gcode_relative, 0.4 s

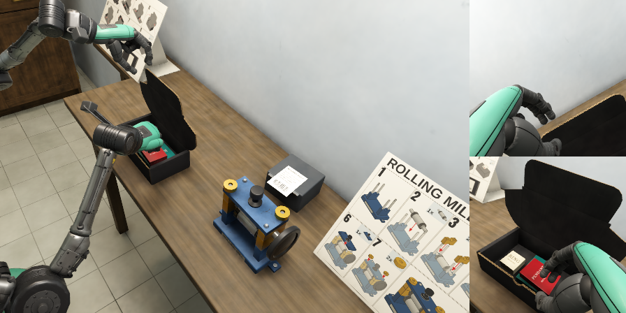R 600 -102 922, -1 42 -91, 97 22 9, 20, tips 16 30 123, 23 65 125, 6 66 124, -10 40 65, -21 39 59. L 678 -3 1097, 37 -15 -92, -93 2 -37, 29, tips 15 -25 124, 24 -68 125, 7 -69 125, -10 -40 66, -22 -39 59. Base. Camera 334 -767 1559, 49 53 -69, 78 -63 7

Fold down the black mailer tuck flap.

T1 G91 G1 X-0.1 Y0.3 Z-0.5 A0.0 B0.0 C0.0 S28.0
T1 M100 (thumb) -0.2 1.5 0.1
T2 G91 G1 X10.0 Y-11.8 Z0.0 A-1.2 B-1.4 C-0.2 S28.9
